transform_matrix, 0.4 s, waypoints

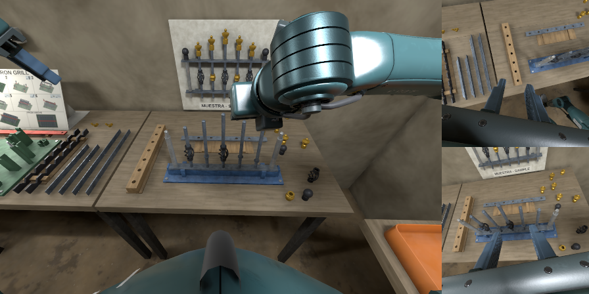R 421 -67 368, 72 6 -69, 10 -99 1, 48. L 485 373 424, 39 -19 -90, -44 -90 -1, 33. Base. Head 0 43. Camera 109 -2 564, 73 0 -68, 0 -100 0
right matrix: 0.688 0.102 0.719 0.421 0.081 -0.995 0.064 -0.067 0.721 0.014 -0.692 0.368; gripper: 0.048
left matrix: 0.805 -0.444 0.394 0.485 -0.403 -0.896 -0.187 0.373 0.436 -0.008 -0.900 0.424; gripper: 0.033
base: 0.000 0.000 0.000
head: -0.002 0.755

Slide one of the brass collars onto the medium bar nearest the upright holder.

right matrix: 0.690 0.100 0.716 0.424 0.078 -0.995 0.063 -0.065 0.719 0.012 -0.695 0.367
left matrix: 0.807 -0.444 0.390 0.488 -0.402 -0.896 -0.189 0.375 0.433 -0.004 -0.901 0.422
base: 0.003 0.002 0.000
